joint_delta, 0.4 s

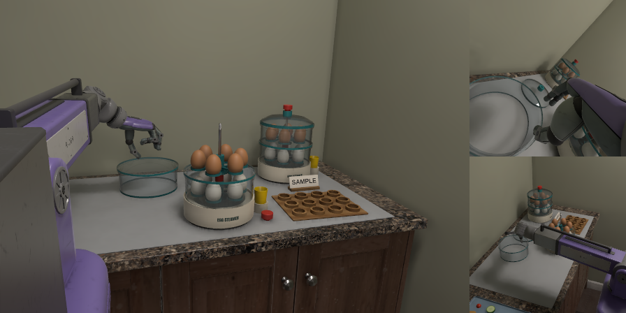R joints 8 93 113 -49 -69 70, 711 -225 152, 10 -26 -96, 35 -90 28, 52, tips 15 14 122, 24 81 123, 6 81 123, -8 32 78, -18 33 70. Torso joints 698. Base. Camera -388 -167 440, 92 -29 -27, -29 -96 3

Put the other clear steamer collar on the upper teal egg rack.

R416459538443460602501t500499500i500500500r500500500l500500501 B500500500
